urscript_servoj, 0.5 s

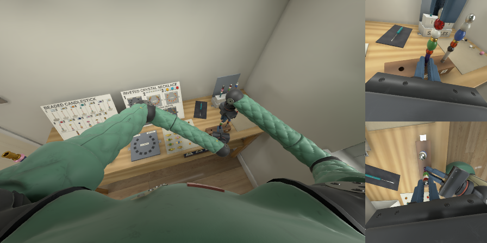R joints 20 48 -35 121 51 -102 114, 597 -299 172, 0 0 -100, -93 -38 -1, 13. L joints 60 -3 -121 92 -14 -91 -65, 589 -297 71, 92 -20 -33, -21 -98 0, 10. Torso joints 899. Base. Camera 135 -10 846, 56 -2 -83, -4 -100 0
servoj([0.3406, 0.8400, -0.6066, 2.1041, 0.8930, -1.7753, 1.9880]) # right
rq_move(225) # right
servoj([1.0438, -0.0582, -2.1067, 1.6110, -0.2361, -1.5801, -1.1346]) # left
rq_move(233) # left
set_torso([0.899])
set_base([0.000, 0.000, 0.0000])

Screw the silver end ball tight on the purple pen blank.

servoj([0.2259, 0.6916, -0.4176, 2.1019, 0.7658, -1.9104, 2.8280]) # right
rq_move(234) # right
servoj([1.0433, -0.0582, -2.1066, 1.6094, -0.2356, -1.5789, -1.1337]) # left
rq_move(254) # left
set_base([0.000, 0.000, -0.0002])
